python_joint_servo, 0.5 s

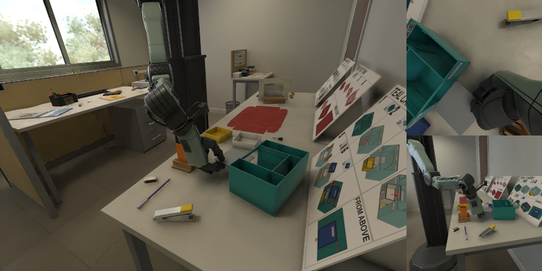R joints -45 30 61 30 -98 55, 352 500 843, -87 26 -42, 45 10 -89, 0, tips 28 74 135, 30 87 150, 5 82 147, -13 48 80. Torso joints 686. Base. Camera 820 756 1154, -75 -52 -41, -55 84 -7
arm.servo_j([-0.781, 0.532, 1.072, 0.517, -1.709, 0.967])
arm.gripper.move(0.000)
arm.move_thumb(0.028, 0.074, 0.135)
arm.move_index(0.030, 0.087, 0.150)
arm.move_middle(0.005, 0.082, 0.147)
arm.move_ring(-0.013, 0.048, 0.080)
torso.move(0.686)
base.move(0.000, 0.000, 0.000)

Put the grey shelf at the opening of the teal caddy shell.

arm.servo_j([-0.785, 0.539, 1.062, 0.518, -1.691, 0.974])
arm.move_thumb(0.028, 0.091, 0.121)
arm.move_index(0.029, 0.071, 0.146)
arm.move_middle(0.006, 0.069, 0.142)
arm.move_ring(-0.014, 0.048, 0.080)
